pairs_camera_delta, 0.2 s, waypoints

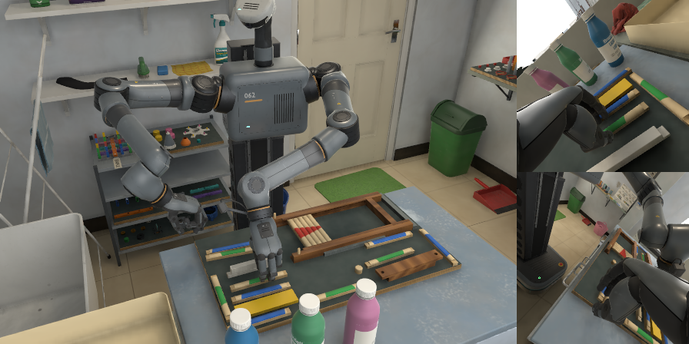R -195 156 1228, 2 86 51, 93 -20 30, 22, tips 17 27 123, 25 66 124, 6 66 124, -13 41 66. L 11 256 1144, 2 86 52, -33 -48 81, 23, tips 17 -27 123, 25 -66 125, 6 -66 125, -13 -40 67. Base. Camera 1748, -2 -86 -52

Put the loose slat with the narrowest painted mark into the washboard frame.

R: position x=+0 y=+0 z=+0 grip=-1 thumb thumb_x=+0 thumb_y=+0 thumb_z=+0 index index_x=+0 index_y=+0 index_z=+0 middle middle_x=+0 middle_y=-1 middle_z=+0 ring ring_x=+0 ring_y=+0 ring_z=+0 | L: position x=-1 y=+3 z=+2 rotation rx=+0.0 ry=-0.2 rz=-0.1 grip=-1 thumb thumb_x=+0 thumb_y=+0 thumb_z=+0 index index_x=+0 index_y=+0 index_z=+0 middle middle_x=+0 middle_y=+0 middle_z=+0 ring ring_x=+0 ring_y=+0 ring_z=+0 | base forward=+0 left=+0 turn_left=+0.0
